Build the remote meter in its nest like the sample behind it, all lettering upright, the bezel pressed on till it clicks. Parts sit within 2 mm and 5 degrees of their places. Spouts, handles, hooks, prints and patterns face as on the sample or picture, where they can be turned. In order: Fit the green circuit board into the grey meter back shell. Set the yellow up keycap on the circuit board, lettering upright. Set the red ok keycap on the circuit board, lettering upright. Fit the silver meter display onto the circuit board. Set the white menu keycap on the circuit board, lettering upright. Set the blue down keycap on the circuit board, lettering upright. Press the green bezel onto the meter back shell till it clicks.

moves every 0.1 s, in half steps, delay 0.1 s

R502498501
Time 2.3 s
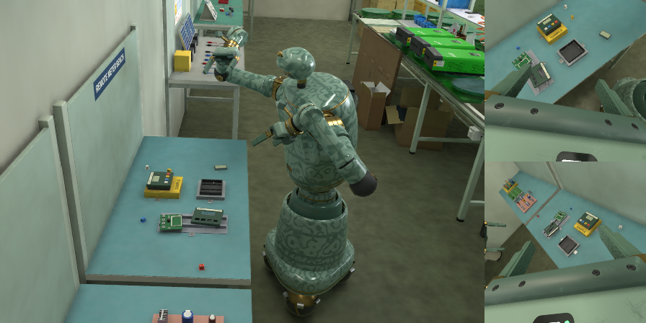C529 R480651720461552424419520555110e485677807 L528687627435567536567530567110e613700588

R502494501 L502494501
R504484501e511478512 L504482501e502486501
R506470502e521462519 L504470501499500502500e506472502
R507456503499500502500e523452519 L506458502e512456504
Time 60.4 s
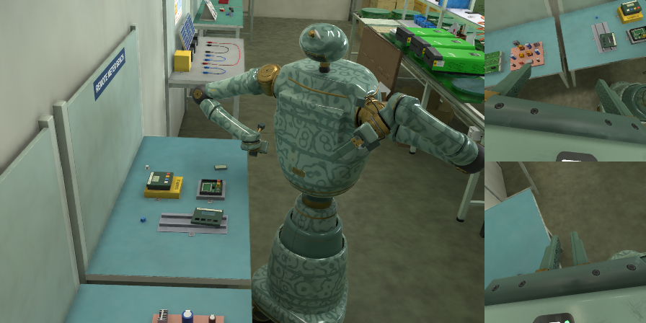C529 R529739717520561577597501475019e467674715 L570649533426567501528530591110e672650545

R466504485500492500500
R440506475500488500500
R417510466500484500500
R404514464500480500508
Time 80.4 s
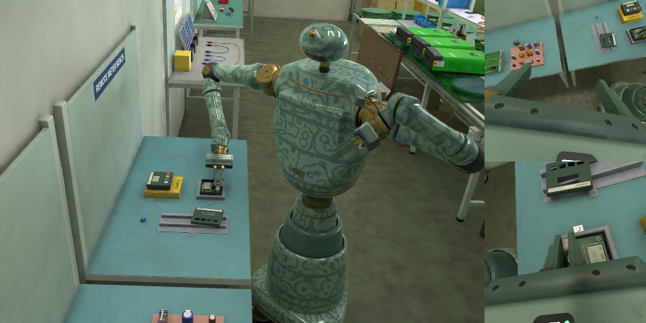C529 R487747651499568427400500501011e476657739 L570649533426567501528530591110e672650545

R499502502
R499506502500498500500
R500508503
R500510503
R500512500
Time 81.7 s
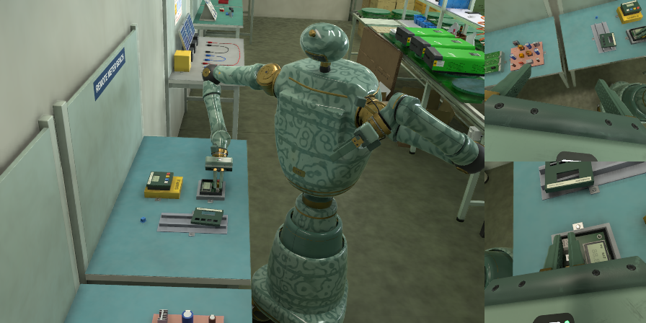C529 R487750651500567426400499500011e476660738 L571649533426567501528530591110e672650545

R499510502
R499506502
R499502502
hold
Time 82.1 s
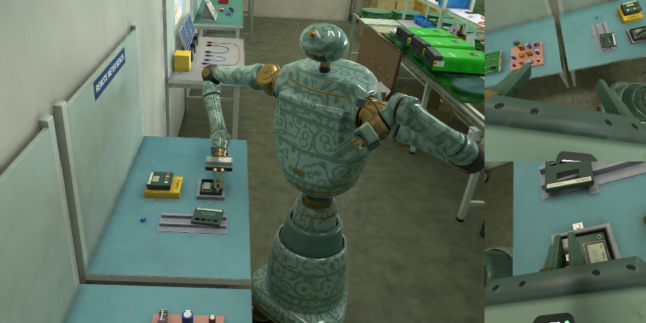C529 R487750651500568426400499500011e475660738 L570649533426567501528530591110e672650545

hold
R499502502500500500510
R499502502500500500508
hold
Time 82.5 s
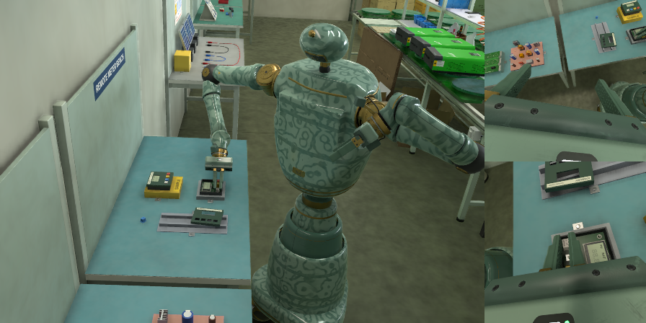C529 R487751651500568427400499500021e475660738 L570649533426567501528530591110e672650545

hold
hold
hold
R502490501
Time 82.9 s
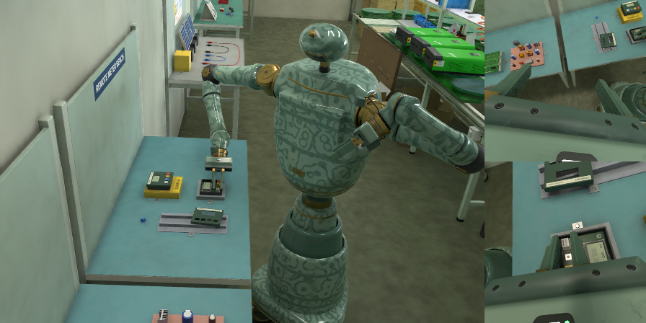C529 R487751651500568427400499500019e475660738 L570649533426567501528530591110e672650545

R500478500
R497474497500502500500
R489476491
R465486477502508501500
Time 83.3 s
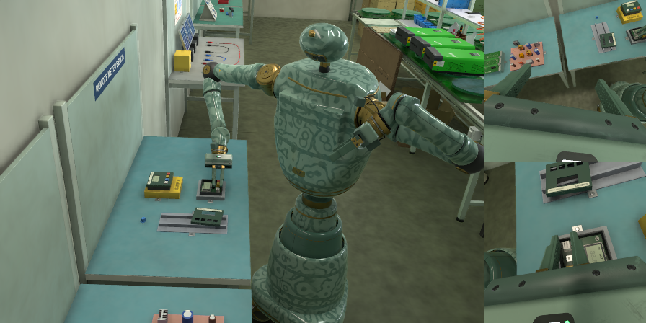C529 R486746650499568427400500501019e476657740 L570649533426567501528530591110e672650545

R440496460502514501503
R423500446500518500500
R417500441500522500503
R414500438500522500500
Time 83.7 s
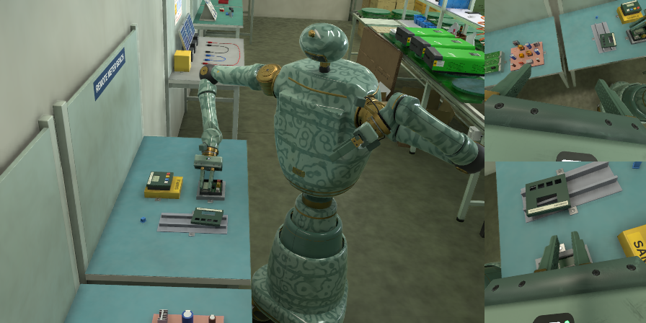C529 R470745639490568428401500514025e471660732 L570649533426567501528530591110e672650545

R414500441500522500500
R412500440501522498500
R412500440503522500500
R414498438502522501500
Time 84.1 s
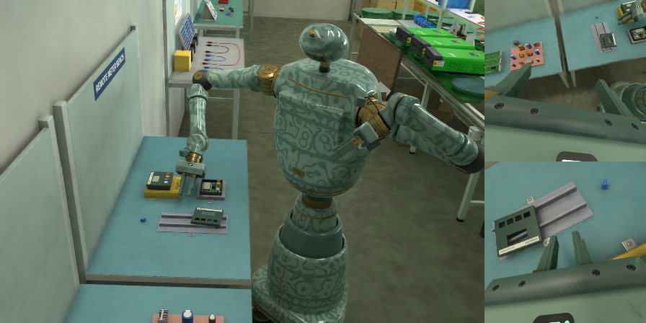C529 R451745626479569431404500530025e465661719 L570649533426567501528530591110e672650545

R415500440502522501503
R414500441500522500500e479498421
R414500441500522500500e483498419
R420500443502522501500e489502422
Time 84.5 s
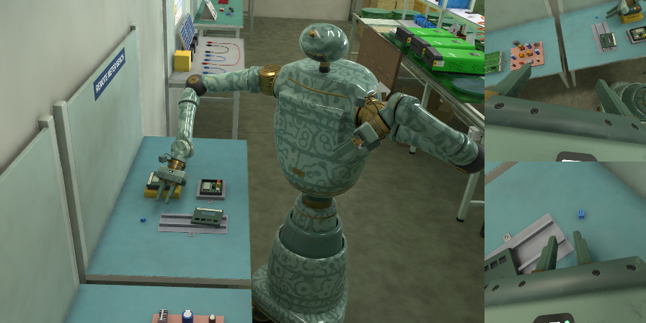C529 R431745612468569435411501545028e461662702 L570649533426567501528530591110e672650545

R429500451502520501500e495502427
R452502467499512502500e499502448
R477508484500506500500e501506473
R493514497e502512488
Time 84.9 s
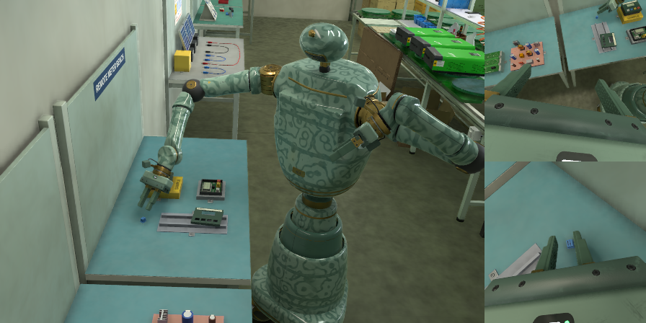C529 R420746604462569439415500553028e460662690 L570649533426567501528530591110e672650545

R500516500e504514495
R500512503e503510500
Re502504501
hold
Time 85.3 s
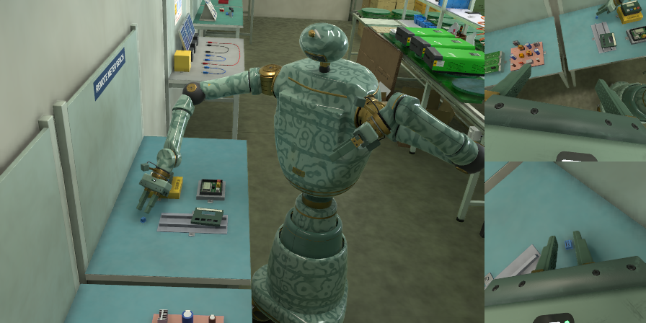C529 R420749604462569439415500553028e460664690 L570649533426567501528530591110e672650545

hold
R500504500
R498512499
R498522496499500502500
R499530494
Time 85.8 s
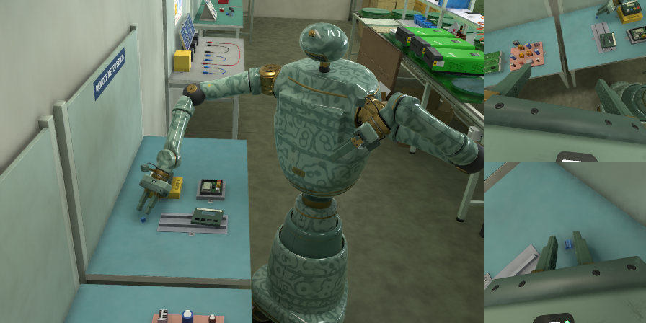C529 R420751604461569439416500553028e461667689 L570649533426567501528530591110e672650545

R498526496
R498516499
R500506500
R500502500
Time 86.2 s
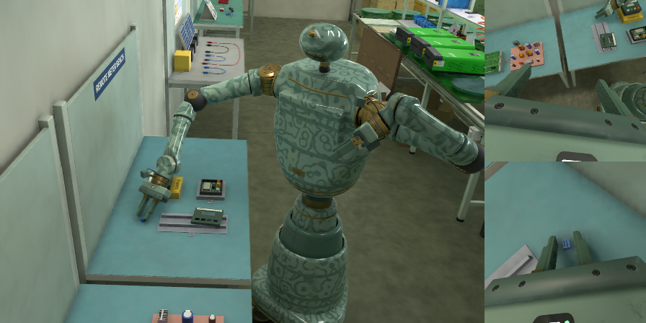C529 R419756603461569439415500553028e462671687 L570649533426567501528530591110e672650545

hold
hold
R502498501500500500481
hold
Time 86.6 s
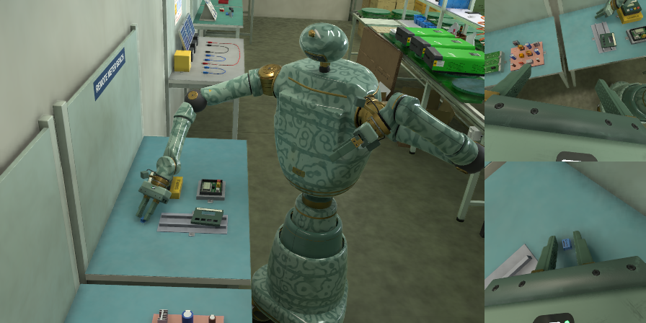C529 R419756603461569439415500553019e462671687 L570649533426567501528530591110e672650545

hold
R500500500500500500497
hold
R500500500500500500497
R500500500500500500497
R500500500500500500497
R500500500500500500497
R502500501500500500497
R502500501500500500497
R500498500500500500497
R500490500500500500497
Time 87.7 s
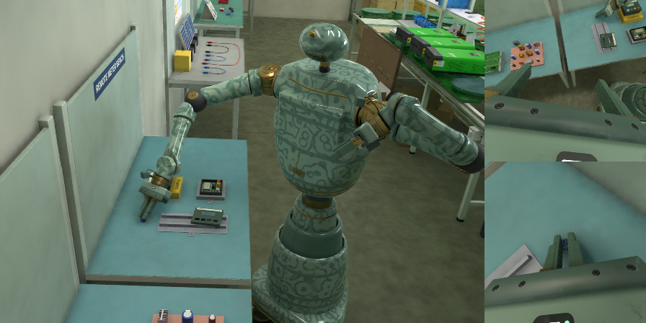C529 R419756603461569439415500553011e462671687 L570649533426567501528530591110e672650545

R500480500500500500497
R503466503500500500497
R509454508500498500497
R528464525500494500497
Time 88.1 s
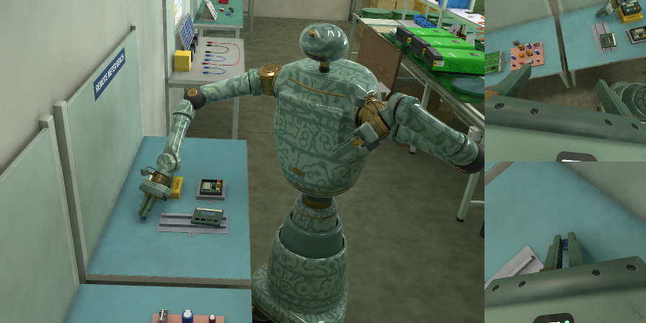C529 R420750603461569439415500553011e460665690 L570649533426567501528530591110e672650545

R550480540500488500497
R567490554500484500497
R576492561500480500504
R580492564500480500500
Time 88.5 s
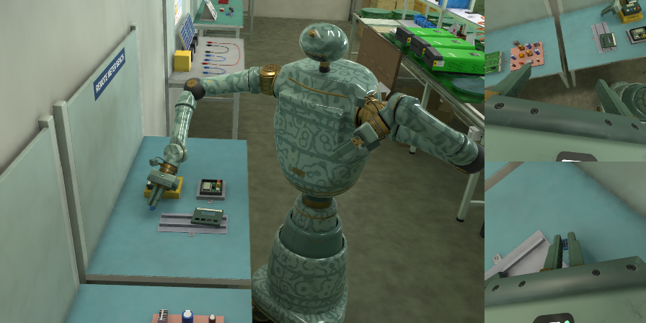C529 R432746613467569436411499545011e461662705 L570649533426567501529530591110e672650545

R582492564500480500500
R582494564501480498500
R580494564500480497500
R580494564498480499500
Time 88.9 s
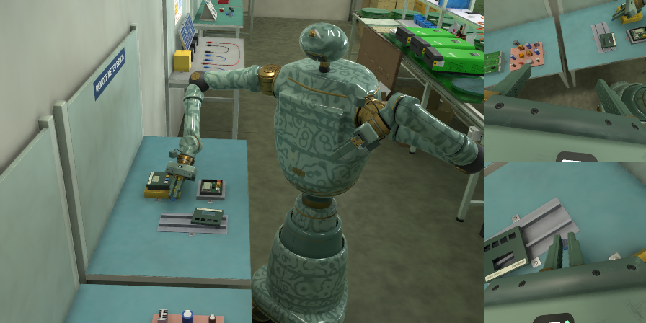C529 R449744627477569432405499532011e466660722 L570649533426567501529530591110e672650545

R582494564500480500500
R582494564500480500500
R581494565501478498500
R580494564501480498500
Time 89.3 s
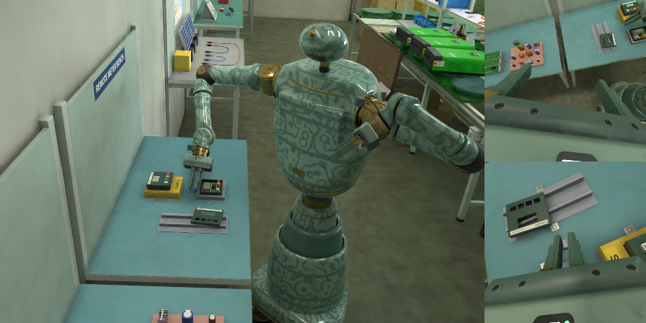C529 R467743641487569429402499517011e473656736 L570649533426567501529530591110e672650545

R579494561498480499500
R573496556498482499500
R559500548500486500500
R536516532500490500500
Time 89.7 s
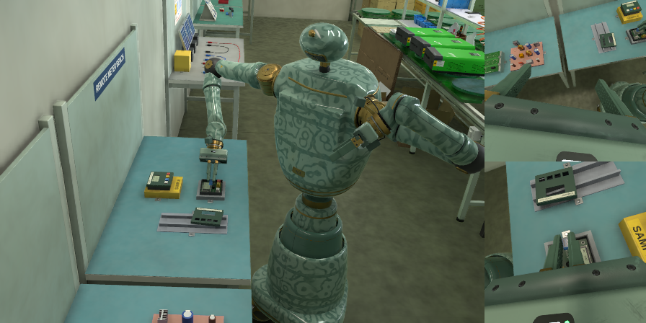C529 R484741654497569428400499504011e480652744 L570649533426567501528530591110e672650545

R514528514
R505528504
R502520501
R500510500
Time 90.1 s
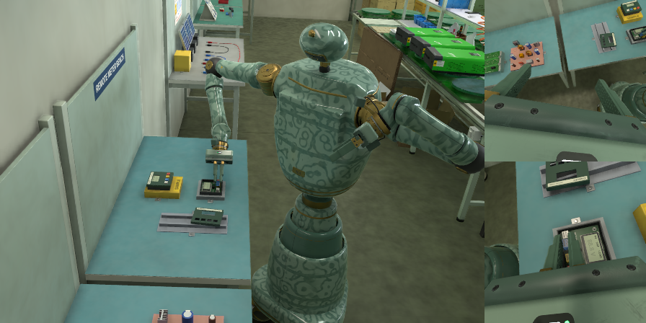C529 R487747656499569428400499501011e478654742 L570649533426567501528530591110e672650545

hold
hold
hold
R500502500
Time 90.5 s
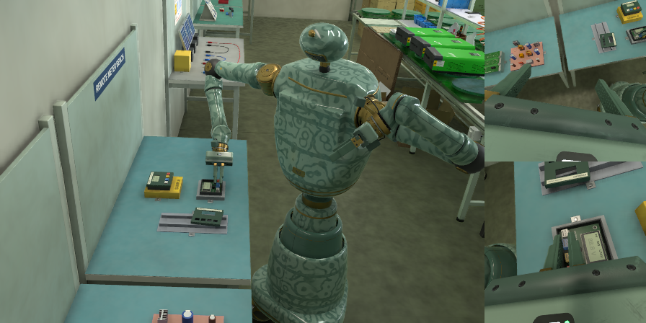C529 R487747656499569428400499501011e478655742 L570649533426567501528530591110e672650545

R502504501500498500500
R502506501
R500510500
R500512500
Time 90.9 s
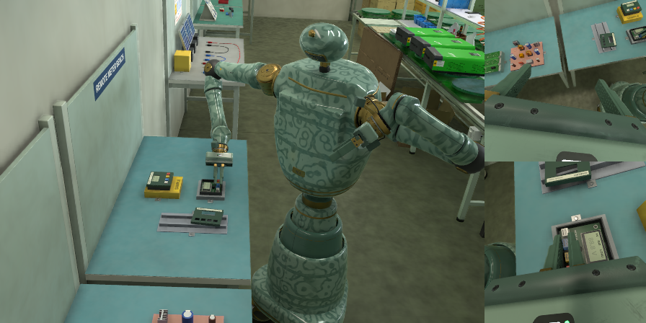C529 R487749657500569428400499500011e477655741 L570649533426567501528530591110e672650545

R500512500
R500512500
R502514501
R502514501
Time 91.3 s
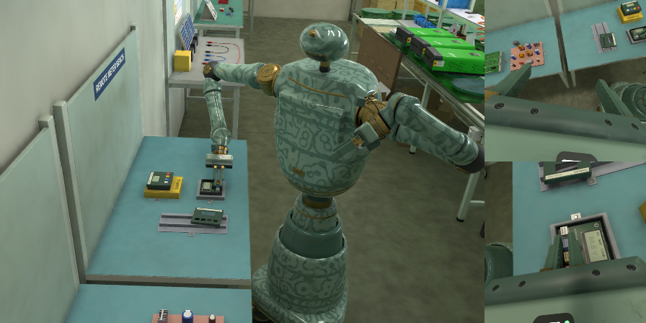C529 R487750656499569427400499500011e477657740 L571649533426567501528530591110e672650545

R502518501
hold
hold
R502514501
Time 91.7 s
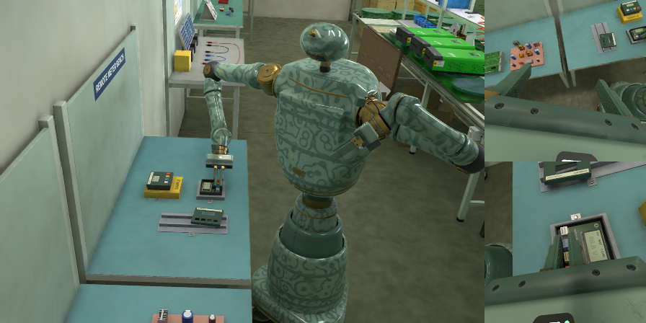C529 R487750656499568427400498500011e477657740 L571649533426567501528530591110e672650545

R502510501
R502506501
R502502501
hold
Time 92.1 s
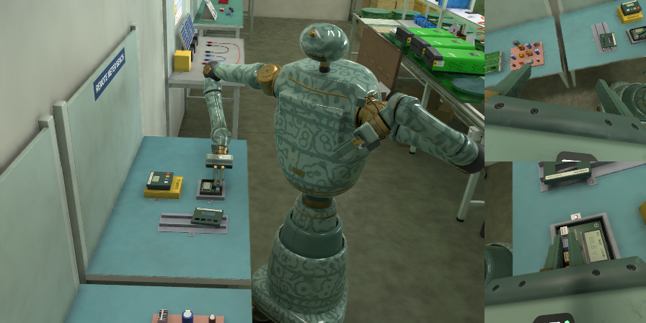C529 R487750656499569427400499500011e477657740 L570649533426567501528530591110e672650545

hold
R502502501501500498510
R502502501501500498508
hold
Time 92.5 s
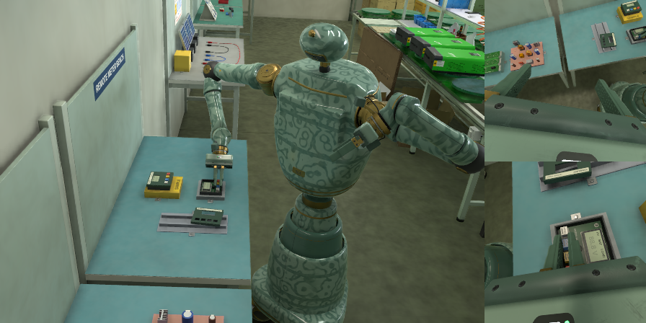C529 R487751657500569428400499500019e477657740 L570649533426567501528530591110e672650545

R500500500
hold
hold
R500490500
R500480500
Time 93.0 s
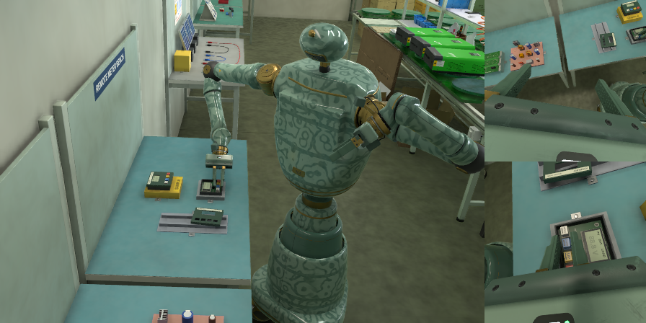C529 R487750656500569428400500500019e477656741 L570649533426567501528530591110e672650545

R500474500
R498474496500504500500
R497484485500514500500
R494494475498524499521
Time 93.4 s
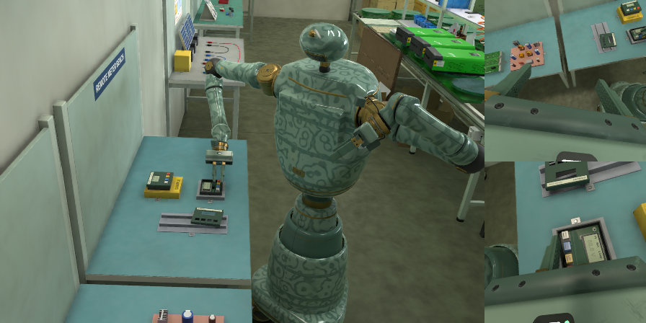C529 R487745655496569428400500505019e478654742 L570649533426567501528530591110e672650545

R492500468497532500500
R492500463497536500540
R492498463499536502540
R492498463499538502539
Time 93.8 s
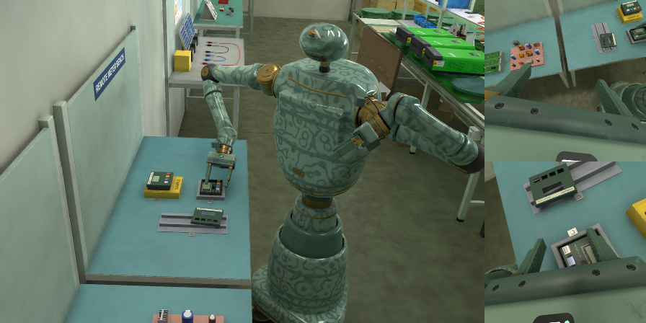C529 R485745647478568430405500530080e473661735 L570649533426567501528530591110e672650545

R492498463496538502500e474542440
R492498463497536503500e478546438
R490496461497536503500e488552439
R493498461499538502500e490554438
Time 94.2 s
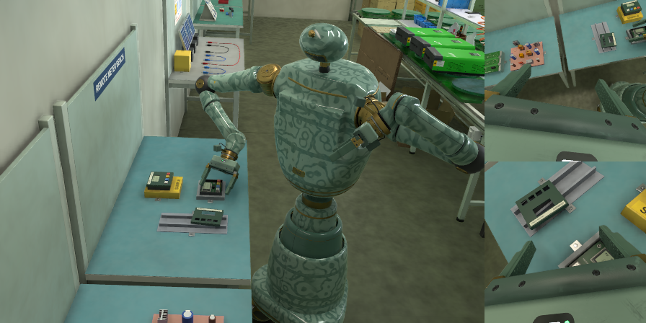C529 R483745639459566438417500556109e469671722 L570649533426567501528530591110e672650545

R494496462497538503500
R493498464499536504500
R493498464499536504500
R495496465497538503500
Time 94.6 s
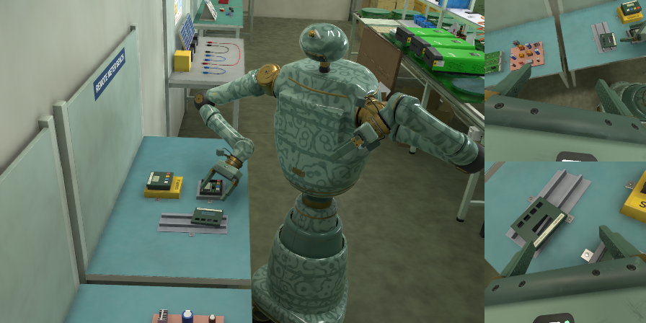C529 R481745630441565451436500577109e470684708 L570649533426567501528530591110e672650545

R495496465497538503500
R495498465499536504500
R496498466500536503500
R496498466499536502500
